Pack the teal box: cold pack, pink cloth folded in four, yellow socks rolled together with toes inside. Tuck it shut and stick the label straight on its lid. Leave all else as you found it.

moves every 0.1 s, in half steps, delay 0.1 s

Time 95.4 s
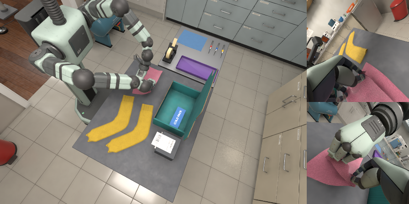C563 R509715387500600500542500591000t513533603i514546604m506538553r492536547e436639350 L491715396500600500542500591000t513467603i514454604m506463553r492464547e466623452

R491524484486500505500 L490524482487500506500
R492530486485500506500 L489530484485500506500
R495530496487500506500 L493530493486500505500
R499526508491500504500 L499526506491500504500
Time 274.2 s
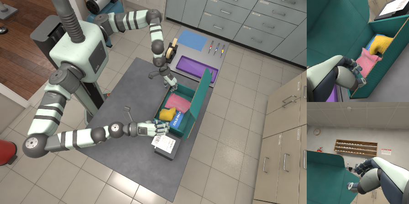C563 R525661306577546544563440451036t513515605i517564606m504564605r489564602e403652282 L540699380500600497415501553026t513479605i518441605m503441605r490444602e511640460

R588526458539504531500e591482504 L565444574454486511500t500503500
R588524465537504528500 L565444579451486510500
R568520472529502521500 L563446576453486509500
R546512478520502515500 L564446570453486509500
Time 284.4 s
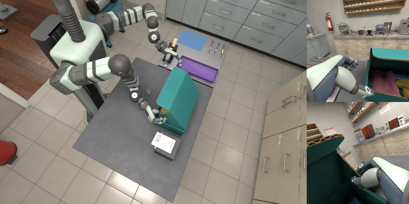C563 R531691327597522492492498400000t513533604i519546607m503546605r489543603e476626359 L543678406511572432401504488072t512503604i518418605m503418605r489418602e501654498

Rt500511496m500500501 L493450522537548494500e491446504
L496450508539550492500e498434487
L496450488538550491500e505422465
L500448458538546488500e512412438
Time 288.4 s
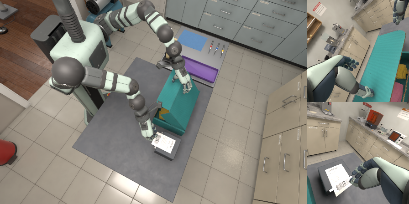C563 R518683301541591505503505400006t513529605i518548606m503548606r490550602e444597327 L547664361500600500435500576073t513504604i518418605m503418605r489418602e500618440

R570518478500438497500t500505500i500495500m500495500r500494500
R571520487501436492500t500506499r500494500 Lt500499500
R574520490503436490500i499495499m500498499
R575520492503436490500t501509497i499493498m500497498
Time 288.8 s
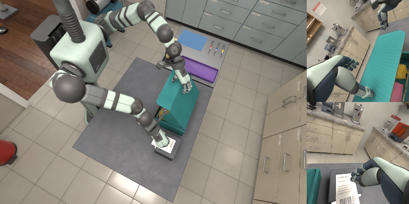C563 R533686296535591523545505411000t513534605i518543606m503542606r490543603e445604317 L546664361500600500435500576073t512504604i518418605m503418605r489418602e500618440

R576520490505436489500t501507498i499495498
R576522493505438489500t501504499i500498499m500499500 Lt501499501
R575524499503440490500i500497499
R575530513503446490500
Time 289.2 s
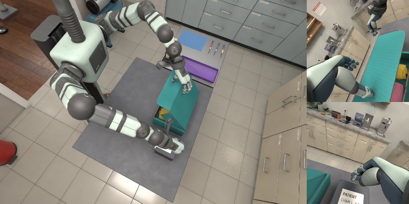C563 R549691294526588540580503441000t512535605i518543606m503541605r490542602e451618308 L546664361500600500435500576073t512504604i518418605m503418605r489418602e500618440

R575536540501458492500
R568542562501474494500i499497499
R557540577500488497500t501503499
R544538577
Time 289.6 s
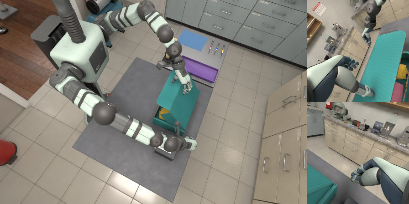C563 R565699303517587547594501465000t512535605i518543606m503541606r490542602e464638311 L547664361500600500435500576072t513503605i518418605m503418605r489418602e500618440

R532526563i500497499
R519518541
R507506520 Lt500500499
hold
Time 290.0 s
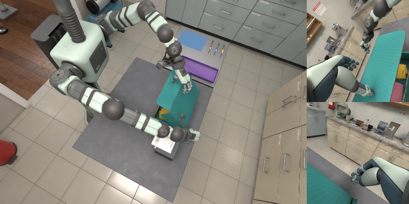C563 R571705314517587547594500465000t512535605i518543606m503541605r490542602e471645318 L547664361500600500435500576072t513503605i518418605m503418605r489418602e500618440

Lt500501499
hold
Lt500501500
hold
R495498503 L498498504
R493496505 L496498505t499500500
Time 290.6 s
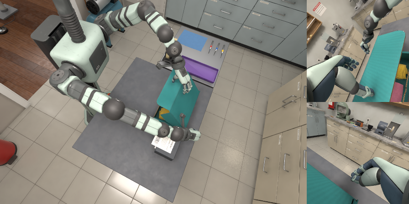C563 R571705314517587547594500465000t512535605i518543606m503541605r490542602e471646318 L547664361500600500435500576073t513503604i518418605m503418605r489418602e500618440

hold
hold
hold
L500500503
Lt500500501
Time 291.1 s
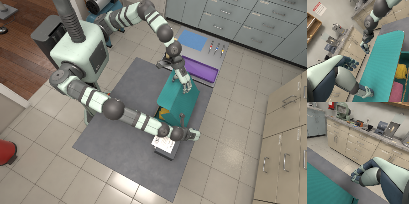C563 R571704314517587547594500465000t512535605i518543606m503541605r490542602e471645318 L546664361500600500435500576073t512503604i518418605m503418605r489418602e500618440

hold
hold
hold
hold
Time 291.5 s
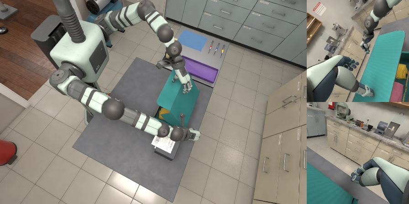C563 R571704314517587547594500465000t512535605i518543606m503541605r490542602e471645318 L547664361500600500435500576072t512503605i518418605m503418605r489418602e500618440

Lt500500499
hold
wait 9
Lt501500501
hold
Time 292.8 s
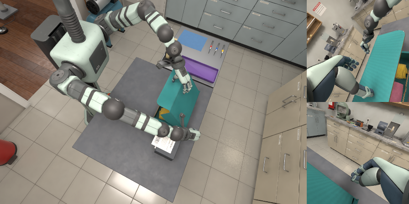C563 R571704315517587547594500465000t512535605i518543606m503541605r490542602e471645318 L547664361500600500435500576073t512504604i518418605m503418605r489418602e500618440

hold
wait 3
Lt500500499
hold
hold
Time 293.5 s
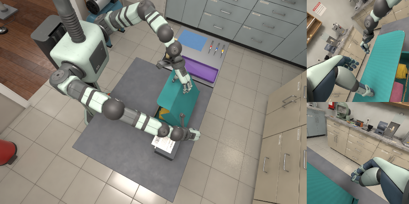C563 R571704315517587547594500465000t512535605i518543606m503541605r490542602e471645318 L547664361500600500435500576073t513504605i518418605m503418605r489418602e500618440

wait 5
Lt500499500
hold
hold
Lt500499501
hold
hold
hold
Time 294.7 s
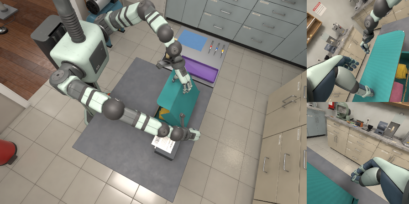C563 R571704314517587547594500465000t512535605i518543606m503541605r490542602e471645318 L547664361500600500435500576072t513503605i518418605m503418605r489418602e500618440

hold
hold
hold
Lt501500500
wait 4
R497498502
L495502503t500500499
L490510507
L485522513
L481532518500498500500
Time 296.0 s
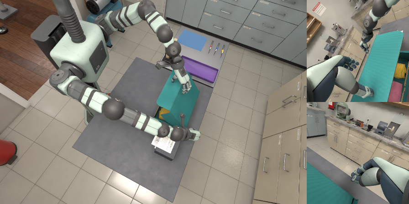C563 R571704314517587547594500465000t512535605i518543606m503541605r490542602e471645318 L546666362500600500435500576071t512502604i518418605m503418605r489418602e501618441

R497498507 L479538519499496498500i500501500
R502502516 L478542518495498496500e520528532
R506506533 L478542518492500496500t500499500m500501500r500501500e522532538
R512512552 L479540515491500494500e520530535
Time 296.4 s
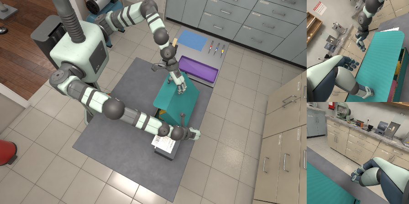C563 R572705316518587547594500465000t512535605i518543606m503541605r490542602e471645319 L541674365502600498434502575072t513503604i518419605m503418605r489418602e504621447

R517514566500498500500 L484530511493500493500t499499501e514524527
R514516566 L490518507495500496500e508516514
R509512557500498500500 L495508503t498500501
R498508543
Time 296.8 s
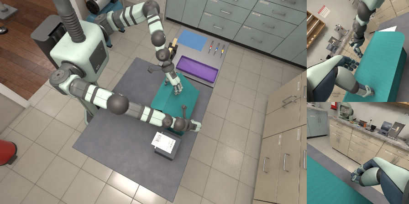C563 R576708329517587547594500466000t512535605i518543606m503541605r490542602e474647325 L539679366505600494434508575071t514503605i518419605m503419605r489419602e507626453

R490504534 L498500501499500498500t498499500i500501500m500501500r500501500
R491500521 L500504503493500493500t499497500i500502500
L501506504485500486500t499493501i500504501m500502500r500503500
Rt501503499 L502508506481500484500t499488501i500506501m500504500
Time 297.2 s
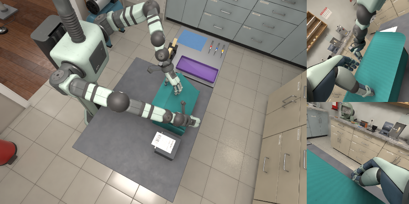C563 R575709334517587547594500466000t512536604i518543606m503541606r490542602e475644327 L539680366508599491434512574070t514503605i518421605m503420605r489419602e507626455

L502510506480500482500t499491501i500504500m500503500r500504500
L503510505479500481500t499490501i500504500
L502508503479500481500t499493500i500501500r500504500
Rt501502499i500497499 L502508503479500483500t499492500i500501500m500502500r500502500
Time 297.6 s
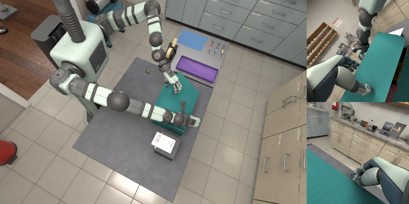C563 R575709334517587547594500466000t512536604i518543606m503542606r490542602e475644327 L540681367520595477437531571061t514499605i518426606m503423605r489424602e508630462

L505508504479500483500t499492500i500502500r500503500
L505510504479500481500t499490500i500503500m500503500
Rt501502499 L505510504479500481500t499493500i500502500r500504500
L502510503480500482500t499491500i500503500m500503500e505552531
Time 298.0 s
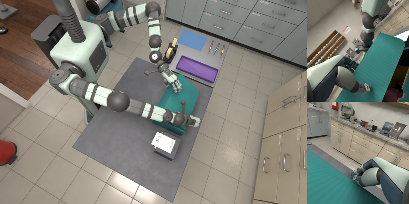C563 R575709334517587547594500466000t512537604i518543606m503542606r490542602e475644327 L541683367532588464442548566056t513495605i518428606m503425605r489427602e509637469

L502510503480500482500t500490500i500504500m500503500e504552527
Rt501502499 L498518504481500484500i500505500m500504500r500503500
L491526509482500485500t500493499i500504499r500503500
L487530509484500487500t500497500i500502500m500501500r500503500
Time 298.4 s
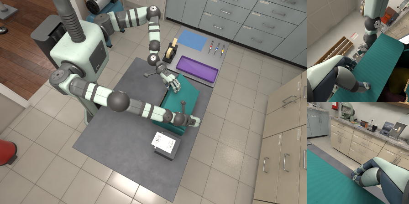C563 R575709334517587547594500466000t512537604i518543606m503542606r490542602e475644327 L541685367541578453448563559048t513490605i518429606m503429605r489430602e510646475

L487534509485500486500i500503500
L489534508485500486500t500499500i500503500
L490534510486498488500
L491532509489498491500
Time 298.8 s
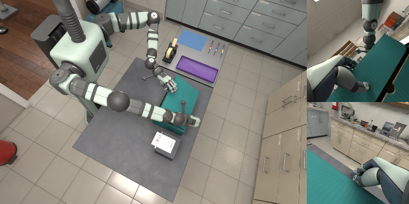C563 R575709334517587547594500466000t512537603i518543606m503542606r490542602e475644327 L539692369548569445455573551048t513490605i518429606m503430605r489432602e510656477

L492530506t499495500i499506500m500503500r500503500
L492528506504500502500
L492522503510500508500
L495512503t499494499r500502500
